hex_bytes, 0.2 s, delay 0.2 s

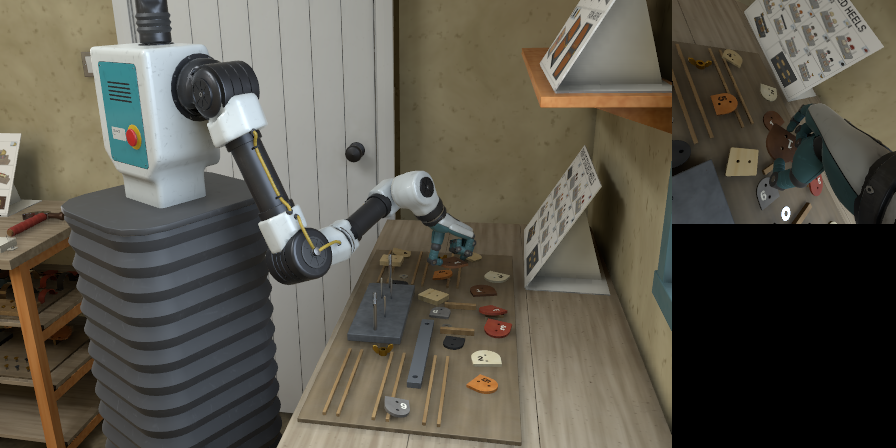R 239 586 1398, 0 100 -1, 92 0 40, 31, tips 16 16 108, 16 78 108, 6 45 63, -10 43 57, -22 42 51. Base. Camera 1486, -1 32 95, 100 4 0

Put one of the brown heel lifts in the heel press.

8376D77EF80F806449D7E800800800800800800800800800800800800800800800800800800
